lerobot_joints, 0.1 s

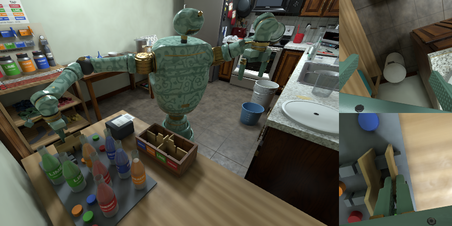R joints 92 105 -97 79 -113 92 6, 264 -701 86, 0 0 -100, -86 -51 0, 5. L joints 135 44 -97 106 163 -124 106, 426 199 349, 0 0 -100, 0 100 0, 110. Torso joints 296. Base. Camera 979 -406 615, -79 28 -55, 33 94 0
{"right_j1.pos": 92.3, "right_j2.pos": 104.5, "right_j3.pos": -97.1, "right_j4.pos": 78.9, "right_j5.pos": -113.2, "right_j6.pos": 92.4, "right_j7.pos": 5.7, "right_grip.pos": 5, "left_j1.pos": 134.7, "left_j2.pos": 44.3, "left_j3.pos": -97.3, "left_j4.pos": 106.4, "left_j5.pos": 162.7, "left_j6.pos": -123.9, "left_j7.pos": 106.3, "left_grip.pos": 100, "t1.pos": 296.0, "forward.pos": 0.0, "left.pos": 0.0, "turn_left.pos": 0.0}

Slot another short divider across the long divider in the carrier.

{"right_j1.pos": 94.1, "right_j2.pos": 105.3, "right_j3.pos": -94.4, "right_j4.pos": 79.6, "right_j5.pos": -116.9, "right_j6.pos": 97.9, "right_j7.pos": 3.6, "right_grip.pos": 0, "left_j1.pos": 134.8, "left_j2.pos": 44.3, "left_j3.pos": -97.3, "left_j4.pos": 106.4, "left_j5.pos": 162.9, "left_j6.pos": -124.0, "left_j7.pos": 106.4, "left_grip.pos": 100, "t1.pos": 295.3, "forward.pos": -0.1, "left.pos": -0.1, "turn_left.pos": 0.0}
